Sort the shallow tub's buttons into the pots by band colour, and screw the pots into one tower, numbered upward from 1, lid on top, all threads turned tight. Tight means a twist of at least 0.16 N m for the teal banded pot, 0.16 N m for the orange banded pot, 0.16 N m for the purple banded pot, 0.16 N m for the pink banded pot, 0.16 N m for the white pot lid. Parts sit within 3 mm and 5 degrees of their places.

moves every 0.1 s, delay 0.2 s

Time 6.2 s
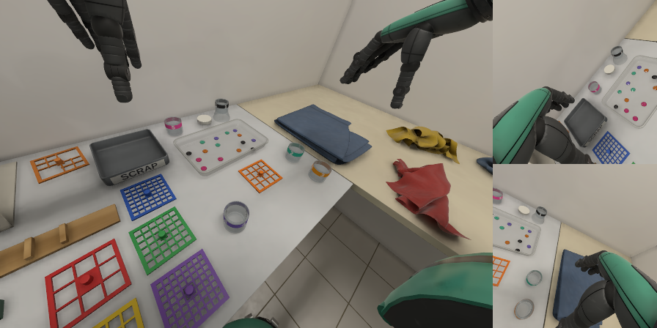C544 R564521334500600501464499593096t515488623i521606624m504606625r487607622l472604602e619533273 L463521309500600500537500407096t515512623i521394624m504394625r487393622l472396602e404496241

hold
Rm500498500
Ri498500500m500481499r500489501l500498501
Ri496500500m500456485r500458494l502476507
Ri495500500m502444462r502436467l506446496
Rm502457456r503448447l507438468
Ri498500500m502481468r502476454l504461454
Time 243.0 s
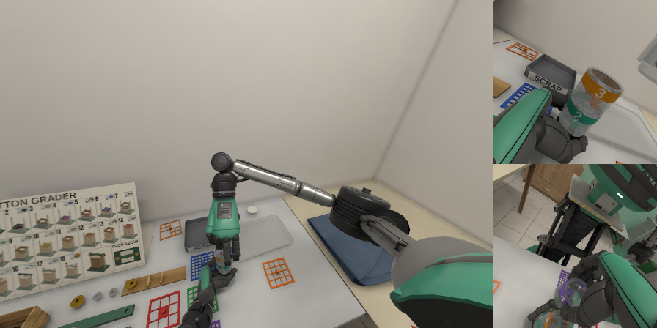C529 R491600321500600499514499401039t515518625i524571625m506574625r489543556l478542551e562566317 L488644330568541560566500425024t516475623i524438624m507433624r489456555l478458551e421608218

R493507511501487500500e482487503
hold
R499501501501498501500
hold
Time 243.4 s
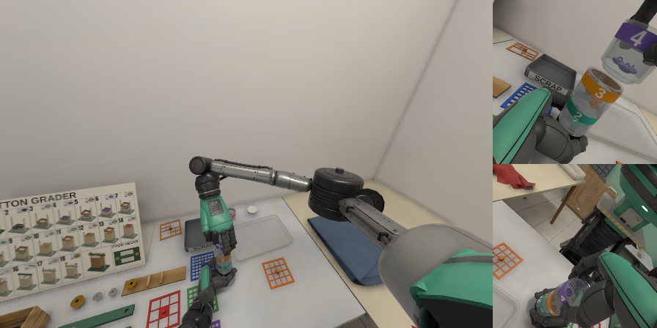C529 R487605328501600499542499409039t515518625i524571625m506574625r489543556l478542551e549556321 L488644330568541560566500425024t516475623i524438624m507433624r489456555l478458551e421608218

hold
R499503500
R498506500e497497501
R497510500e496496501
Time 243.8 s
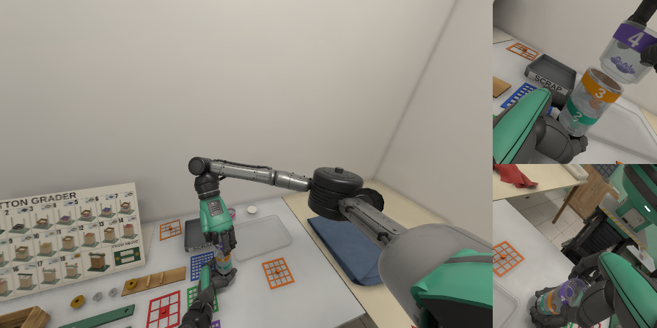C529 R486605329500600500543500410039t515518625i524571625m506574625r489543556l478542551e548556321 L488644330568541560566500425024t516475623i524438624m507433624r489456555l478458551e421608218

R498510500e497496501
R499508500e497497501
R499506500500502500500e500496501
R499506500500511500500e506496501
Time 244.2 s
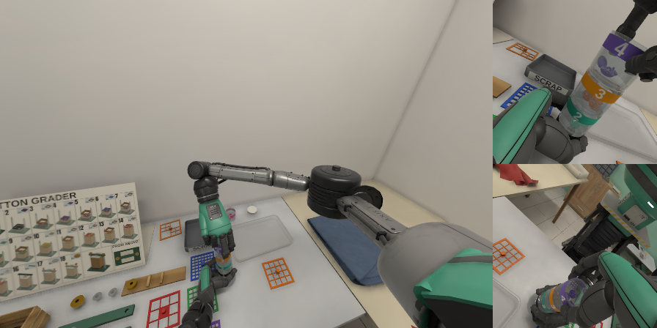C529 R485608329500600500543500410039t515518625i524571625m506574625r489543556l478542551e547555322 L488644330568541560566500425024t516475623i524438624m507433624r489456556l478458551e421608218

R499506500500523500500e515500500
R500506500500538500500e527504499
R499507499500549500500
R499507499500555500500
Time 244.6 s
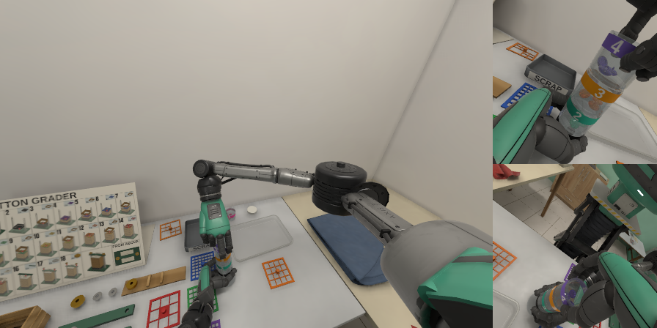C529 R485608329500600500523500403039t515518625i524571625m506574625r489543556l478542551e550553322 L488644330569541560566500425024t516475623i524438624m507433624r489456556l478458551e421608218

R499506499500557501500t500521495i498492498m501489497
R498506500500557501500
R498506500499557501500
R498506500499556501500e545496483
